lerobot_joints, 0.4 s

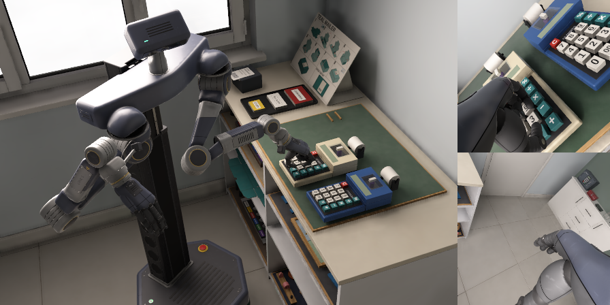R joints 104 69 -36 130 94 -109 15, 277 -366 319, 1 0 -100, 100 1 1, 96, tips 15 -12 123, 21 106 124, 4 106 125, -13 107 122, -28 104 102. L joints -66 57 115 124 -35 -57 -26, 370 317 66, -2 2 -100, -73 -69 0, 14, tips 17 -27 107, 17 -67 108, 7 -45 69, -10 -41 62, -22 -40 54. Torso joints 592. Base. Camera 1175 -1052 1406, -50 60 -62, 80 60 -7
{"right_j1.pos": 103.5, "right_j2.pos": 68.5, "right_j3.pos": -36.4, "right_j4.pos": 129.5, "right_j5.pos": 93.9, "right_j6.pos": -108.7, "right_j7.pos": 15.0, "right_grip.pos": 100, "right_thumb_x.pos": 14.9, "right_thumb_y.pos": -12.0, "right_thumb_z.pos": 123.1, "right_index_x.pos": 21.1, "right_index_y.pos": 105.7, "right_index_z.pos": 124.2, "right_middle_x.pos": 3.9, "right_middle_y.pos": 106.3, "right_middle_z.pos": 125.3, "right_ring_x.pos": -12.5, "right_ring_y.pos": 106.7, "right_ring_z.pos": 121.6, "right_little_x.pos": -28.1, "right_little_y.pos": 104.4, "right_little_z.pos": 102.2, "left_j1.pos": -65.8, "left_j2.pos": 56.6, "left_j3.pos": 114.6, "left_j4.pos": 124.1, "left_j5.pos": -35.0, "left_j6.pos": -56.8, "left_j7.pos": -26.4, "left_grip.pos": 15, "left_thumb_x.pos": 17.4, "left_thumb_y.pos": -26.9, "left_thumb_z.pos": 106.7, "left_index_x.pos": 17.2, "left_index_y.pos": -66.9, "left_index_z.pos": 108.2, "left_middle_x.pos": 6.7, "left_middle_y.pos": -45.0, "left_middle_z.pos": 69.0, "left_ring_x.pos": -10.4, "left_ring_y.pos": -40.9, "left_ring_z.pos": 61.8, "left_little_x.pos": -22.0, "left_little_y.pos": -40.0, "left_little_z.pos": 54.4, "t1.pos": 591.5, "forward.pos": 0.0, "left.pos": 0.0, "turn_left.pos": 0.0}

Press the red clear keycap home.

{"right_j1.pos": 103.6, "right_j2.pos": 68.4, "right_j3.pos": -36.5, "right_j4.pos": 129.4, "right_j5.pos": 93.8, "right_j6.pos": -108.7, "right_j7.pos": 14.8, "right_grip.pos": 100, "right_thumb_x.pos": 14.9, "right_thumb_y.pos": -12.0, "right_thumb_z.pos": 123.1, "right_index_x.pos": 21.1, "right_index_y.pos": 105.6, "right_index_z.pos": 124.3, "right_middle_x.pos": 3.9, "right_middle_y.pos": 106.3, "right_middle_z.pos": 125.3, "right_ring_x.pos": -12.6, "right_ring_y.pos": 106.7, "right_ring_z.pos": 121.6, "right_little_x.pos": -28.2, "right_little_y.pos": 104.3, "right_little_z.pos": 102.2, "left_j1.pos": -42.5, "left_j2.pos": 30.7, "left_j3.pos": 101.0, "left_j4.pos": 119.9, "left_j5.pos": -1.0, "left_j6.pos": -88.4, "left_j7.pos": -59.6, "left_grip.pos": 14, "left_thumb_x.pos": 17.3, "left_thumb_y.pos": -27.4, "left_thumb_z.pos": 106.1, "left_index_x.pos": 17.1, "left_index_y.pos": -66.3, "left_index_z.pos": 108.2, "left_middle_x.pos": 6.7, "left_middle_y.pos": -43.4, "left_middle_z.pos": 73.8, "left_ring_x.pos": -10.4, "left_ring_y.pos": -40.4, "left_ring_z.pos": 65.2, "left_little_x.pos": -21.0, "left_little_y.pos": -39.0, "left_little_z.pos": 58.3, "t1.pos": 591.6, "forward.pos": 0.2, "left.pos": -0.1, "turn_left.pos": 0.0}
